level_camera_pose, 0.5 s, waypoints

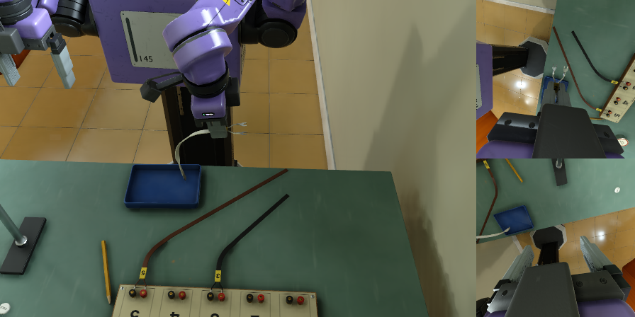R -356 452 611, 0 100 0, -99 0 10, 94. L -38 513 543, 9 97 22, 0 22 -98, 9. Base. Camera 722, -1 74 67, 100 1 0
R411613403500600500401500510094 L491628386509597522500522402009 B500500500

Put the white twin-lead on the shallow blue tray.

L471666385500600501499501400000
